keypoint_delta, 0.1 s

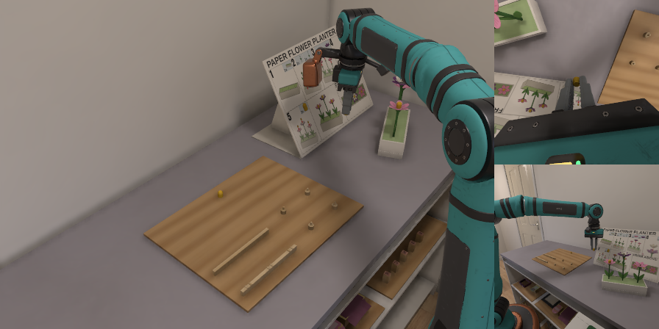R 259 642 1158, -1 100 0, -33 0 -94, 13. Camera 819, -1 58 81, 100 1 0

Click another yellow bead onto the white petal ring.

R560468542498501487506501511
